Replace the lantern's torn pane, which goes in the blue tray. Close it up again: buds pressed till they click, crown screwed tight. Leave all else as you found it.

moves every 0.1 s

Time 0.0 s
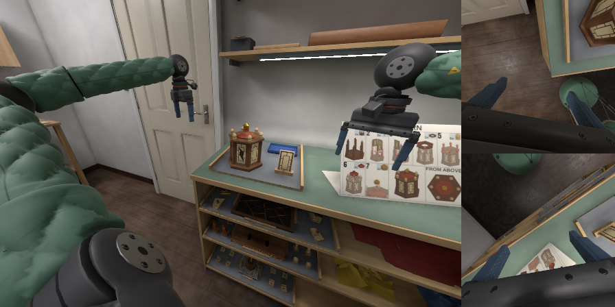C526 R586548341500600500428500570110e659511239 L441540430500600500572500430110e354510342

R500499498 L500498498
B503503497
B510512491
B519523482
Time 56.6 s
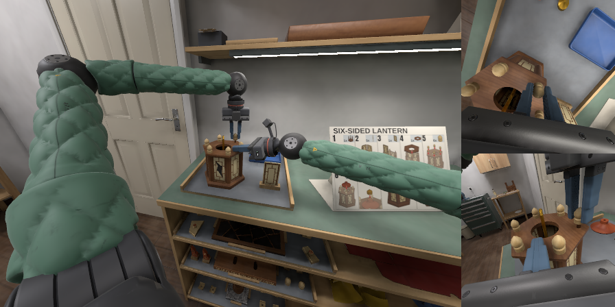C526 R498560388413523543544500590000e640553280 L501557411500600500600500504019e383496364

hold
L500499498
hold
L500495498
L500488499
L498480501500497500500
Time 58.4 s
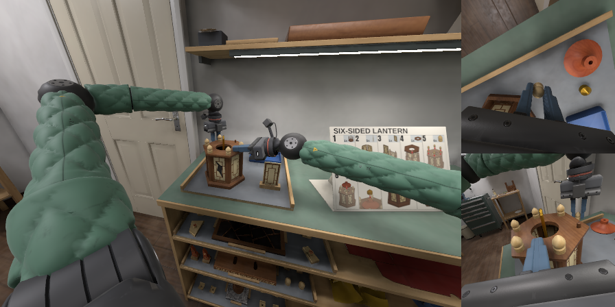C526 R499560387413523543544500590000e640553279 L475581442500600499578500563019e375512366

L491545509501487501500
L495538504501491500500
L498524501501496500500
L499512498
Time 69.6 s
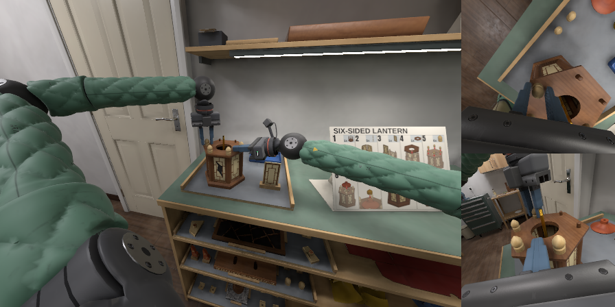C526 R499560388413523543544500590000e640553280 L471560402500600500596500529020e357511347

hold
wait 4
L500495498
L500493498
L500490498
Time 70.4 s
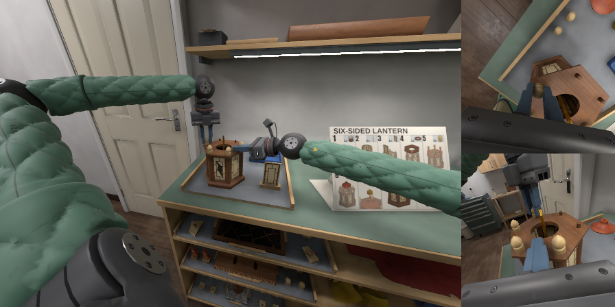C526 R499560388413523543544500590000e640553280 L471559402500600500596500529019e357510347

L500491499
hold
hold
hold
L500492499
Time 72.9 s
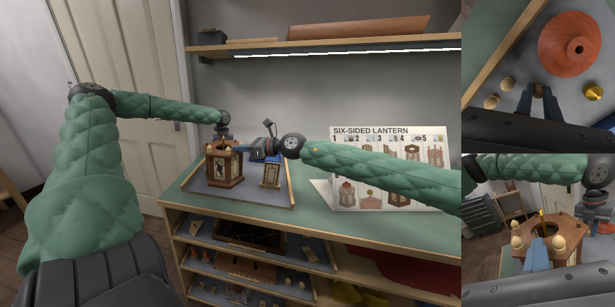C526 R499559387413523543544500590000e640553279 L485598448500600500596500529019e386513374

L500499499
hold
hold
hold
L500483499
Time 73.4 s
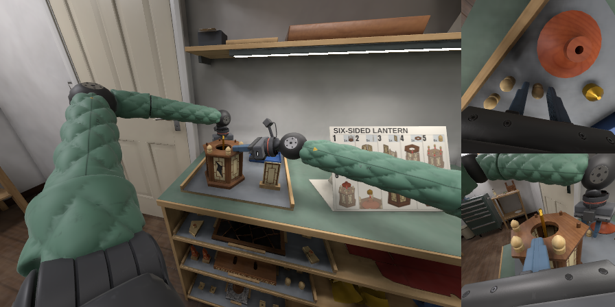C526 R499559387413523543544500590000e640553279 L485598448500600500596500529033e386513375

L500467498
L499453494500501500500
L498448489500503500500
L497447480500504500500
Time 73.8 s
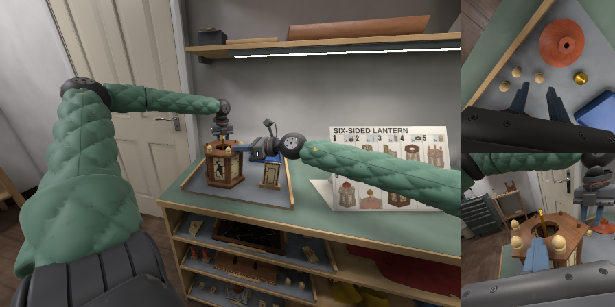C526 R499559387413523543544500590000e640553279 L484582447500600500596500527033e384509371

L496448471500504500500
L494454464500504500500e486491485
L493457459500504500500e486493485
L493460454500504500500e483497484
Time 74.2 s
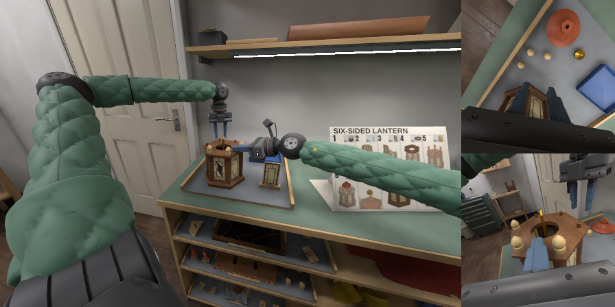C526 R499560387413523543544500590000e640553279 L482563433500600500598499521033e376506364

L493464451499504501500e483501486
L493468450499504501500e484502487
L493470447499504500500e484503486
L492473446499504500500e484504486
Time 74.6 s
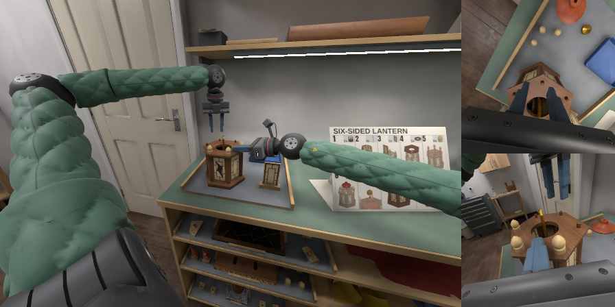C526 R499560388413523543544500590000e640553280 L480549413500600500599499515033e367508357

L492477445499504500500
L492485443500505501500
L492496445500506501500
L494515459499506500500
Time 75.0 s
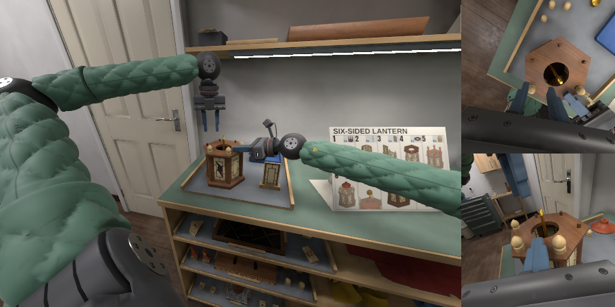C526 R499560388413523543544500590000e640553280 L477543391500600501600500508033e360511350

L496528473499505500500
L499523487
hold
L500500497
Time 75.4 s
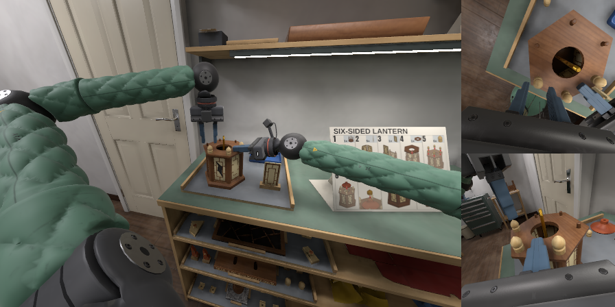C526 R499560388413523543544500590000e640553280 L476551384500600500600500504033e357517350

L500499498
L500500499
L500507499
L500514499
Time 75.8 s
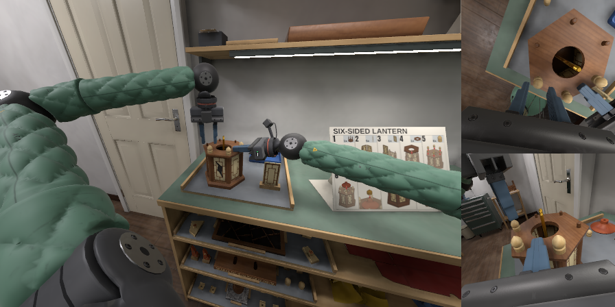C526 R499560388413523543544500590000e640553280 L476553384500600500600500504033e356518350

L500517499499500500500
L500515499
L500511498
L500506498
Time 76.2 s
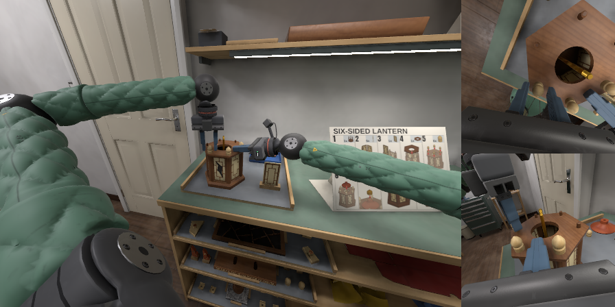C526 R499560388413523543544500590000e640553280 L476559384500600499600500504033e356519350

L500502499
hold
hold
L500498498500500500467
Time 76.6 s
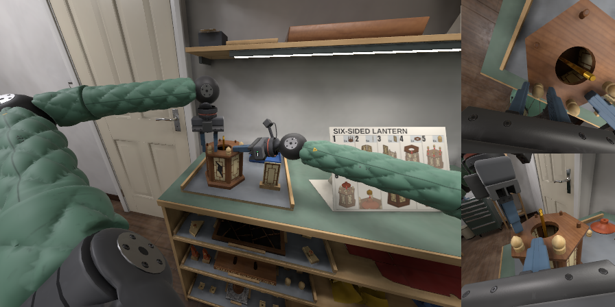C526 R499560388413523543544500590000e640553280 L476560384500600499600500504033e356520350

hold
hold
L500499499
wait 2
L500496499
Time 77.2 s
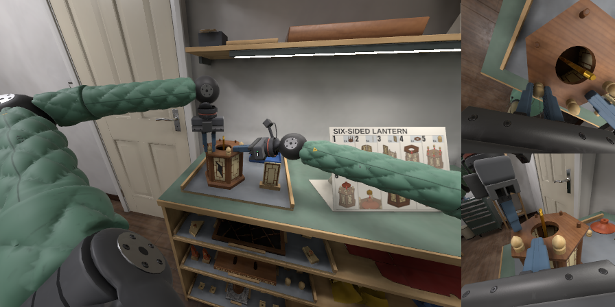C526 R499560388413523543544500590000e640553280 L476560384500600499600500504019e356520350

L500493499
L500490499
L500491499
hold
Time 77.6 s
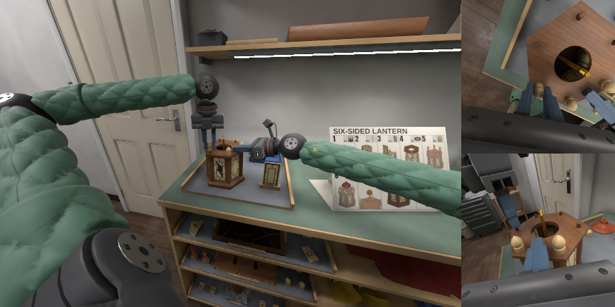C526 R499560388413523543544500590000e640553280 L476557384500600499600500504019e356519350

hold
hold
L499492499
L500484501501501500500
L502476513501505500500
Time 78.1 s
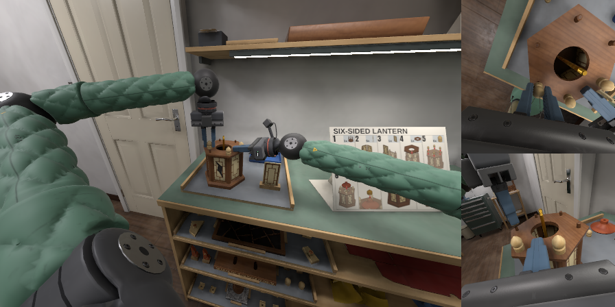C526 R499560388413523543544500590000e640553280 L476554384500600500600500504019e356518350

L503474527500510500500e514489510
L505479542499512500500e518476508
L507485550500512500500e520477511
L507490556501513500500e524483517
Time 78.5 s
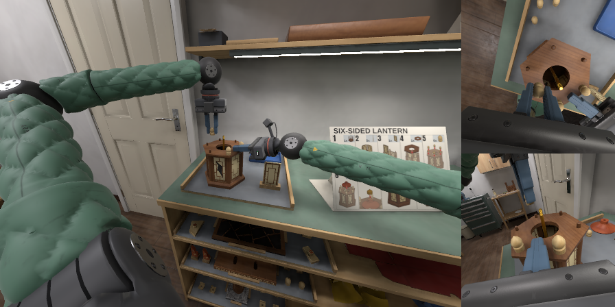C526 R499559388413523543544500590000e640553280 L478546400500600499599500488019e363511354

L507496557501513500500
L506507554501514499500
L506518550502515499500
L504532543502516500500
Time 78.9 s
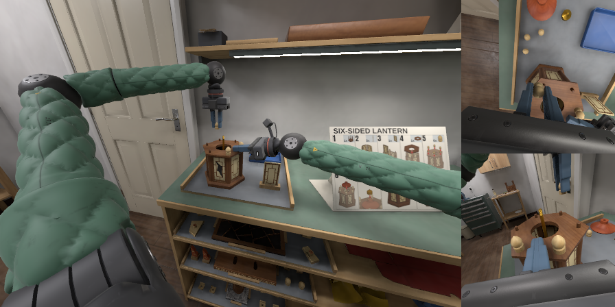C526 R499560388413523543544500590000e640553280 L480549423500600499595499468019e371508361

L504543534502516500500
L503551524501516500500
L502554516501515499500e505531518
L501557510501515499500e502535516
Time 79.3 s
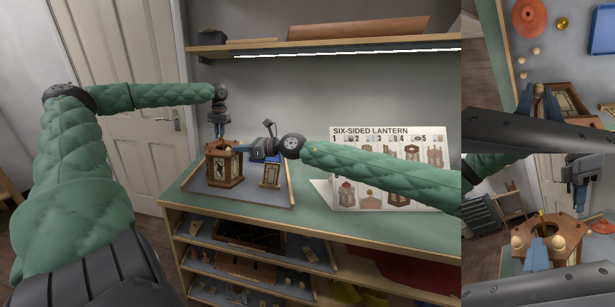C526 R499560388413523543544500590000e640553280 L482569435500600500585500448019e374516368

L500556506501513499500e503529513
L500556503501512500500e503522510
L500550501501511500500e503517508
L500536499500507500500e503511506
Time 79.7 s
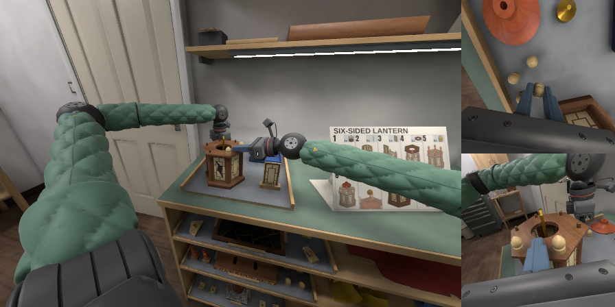C526 R499560387413523543544500590000e640553279 L482592437500600500574500433019e374528371

L500520499
L500507499
L499501498500500500514
hold
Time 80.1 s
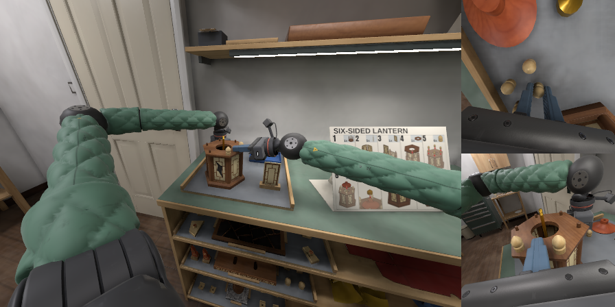C526 R499560387413523543544500590000e640553279 L482598437500600500573500432019e374530372

hold
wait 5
L499498499
hold
hold
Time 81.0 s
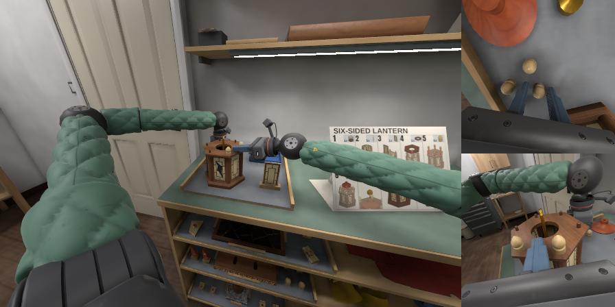C526 R499560387413523543544500590000e640553279 L482598437500600500573500432033e374530372

L499482498
L499466498
L500451497
L501446495
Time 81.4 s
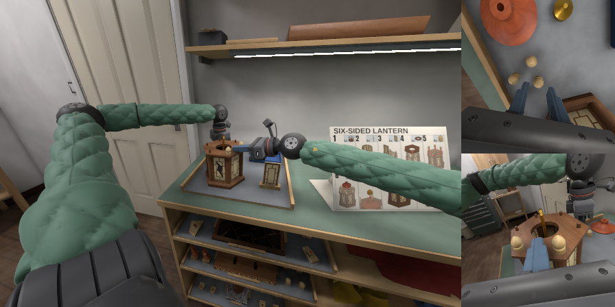C526 R499560387413523543544500590000e640553279 L482587437500600500573500432033e374526370

L502442491
L502442487
L503444480
L504448474
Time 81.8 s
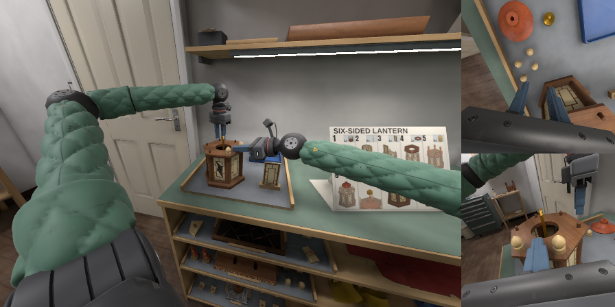C526 R499560387413523543544500590000e640553279 L483564432500600500573500432033e374517367

L506453465
L508459458
L509468451
L511475447
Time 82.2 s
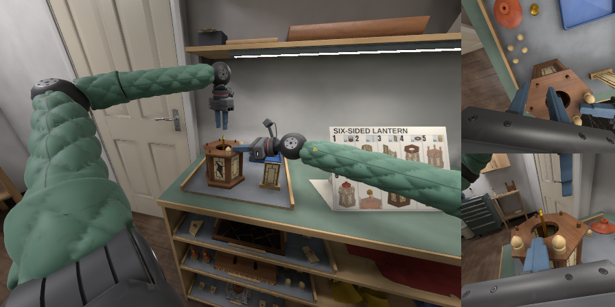C526 R499560387413523543544500590000e640553280 L486547416500600501573500432033e373510363

L511484443e498493494
L511490443e499494496
L511498442e499495496
L511505445e500494497
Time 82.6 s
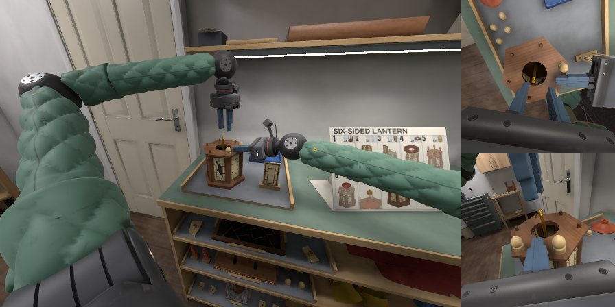C526 R499560388413523543544500590000e640553280 L491542393500600501573500432033e371507360

L509518456e500502501
L506526472e500509505
L503522485e501510506
Le502504504
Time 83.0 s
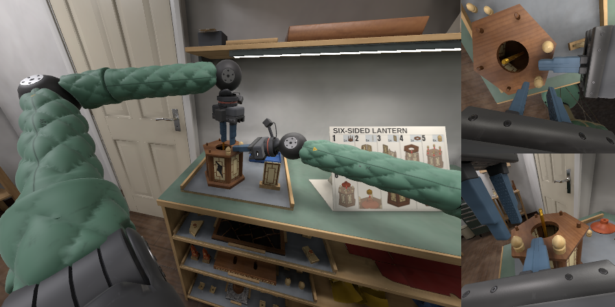C526 R499559388413523543544500590000e640553280 L494551380500600500573500432033e370508360

L500500498500500500500
L500499498
L500500498
L500506499
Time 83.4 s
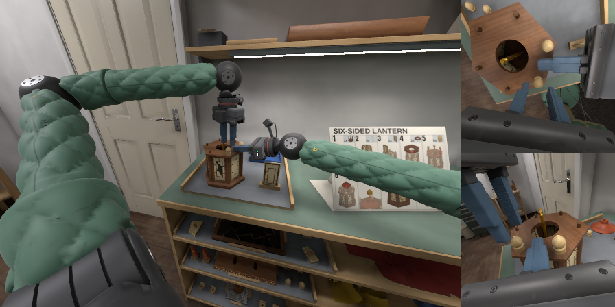C526 R499560388413523543544500590000e640553280 L494551380500600500573500432033e370509360

L500514499
L500517499
L500516498
L500511498
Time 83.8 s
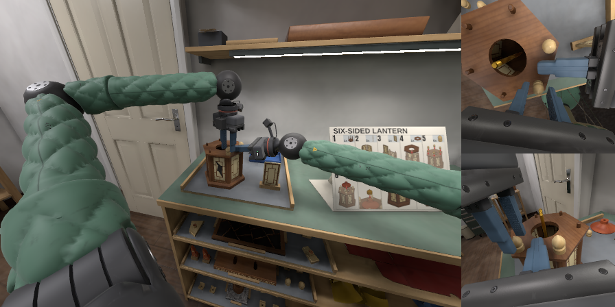C526 R499560388413523543544500590000e640553280 L494558380500600500573500432033e370512362

L500507498
hold
hold
hold
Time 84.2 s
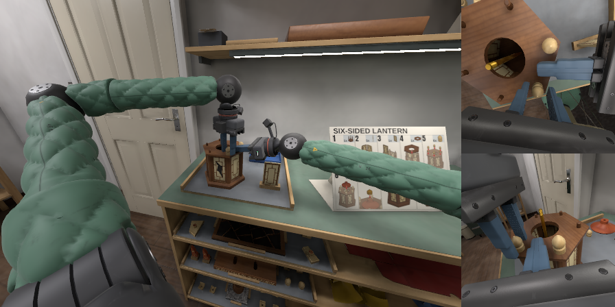C526 R499560388413523543544500590000e640553280 L494560380500600500573500432033e370513362

L500499499500500500467
hold
hold
hold
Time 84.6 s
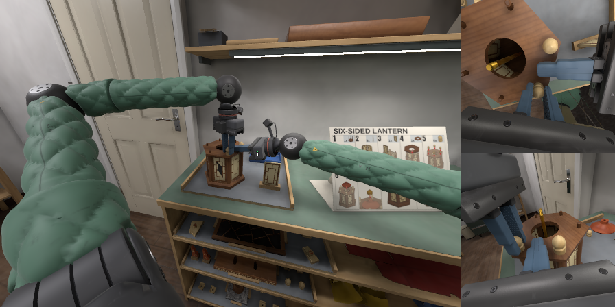C526 R499560388413523543544500590000e640553280 L494560380500600500573500432019e370514362

hold
hold
L500496499
L500493499
L500490498
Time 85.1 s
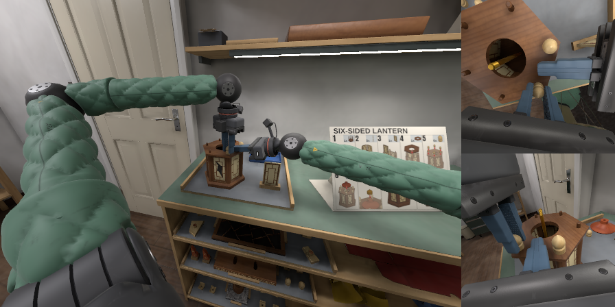C526 R499560388413523543544500590000e640553280 L494559380500600500573500432019e370513362

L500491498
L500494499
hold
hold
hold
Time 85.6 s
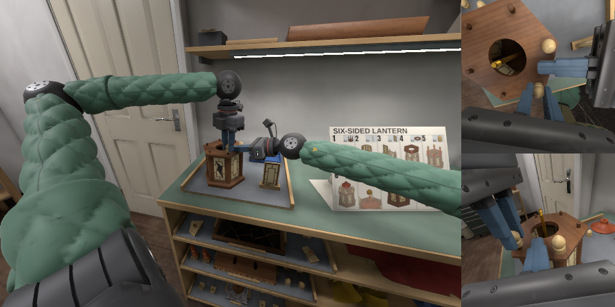C526 R499560388413523543544500590000e640553280 L494557380500600500573500432019e370512362

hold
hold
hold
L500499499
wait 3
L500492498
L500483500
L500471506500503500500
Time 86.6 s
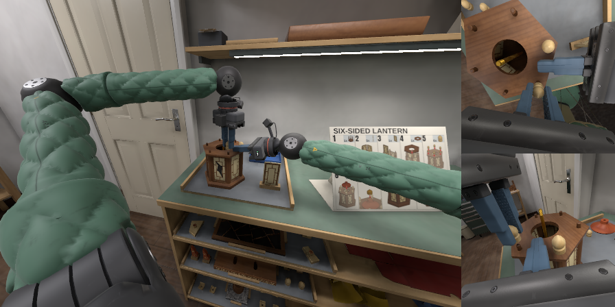C526 R499560388413523543544500590000e640553280 L494553380500600500573500431020e370510361

L500464516500506500500
L500467531500508500500
L500475544500508500500
L500487552500508500500
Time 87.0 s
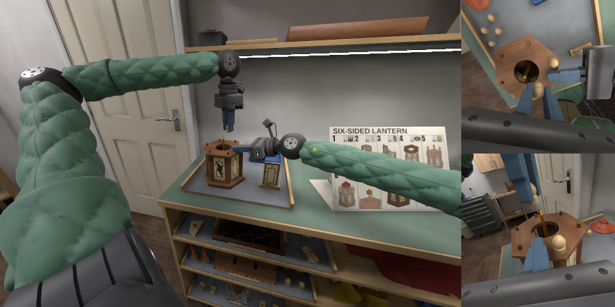C526 R499560388413523543544500590000e640553280 L494541395500600499565499424019e373504360

L500495555501508500500e517496512
L500503555501508500500e517498513
L500510554501508500500e518499514
L500520549501508500500e517503515
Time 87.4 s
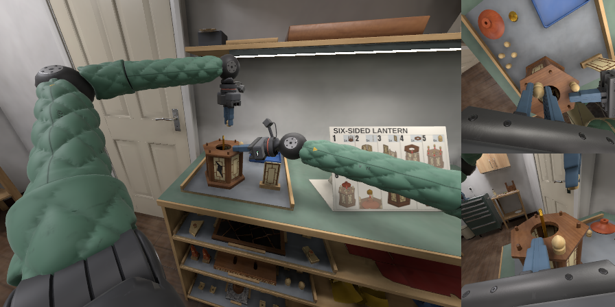C526 R499560388413523543544500590000e640553280 L494543418500600499555499417019e379502364

L500531543501508500500
L500541535501509500500
L500548528501509500500
L500552521501509500500
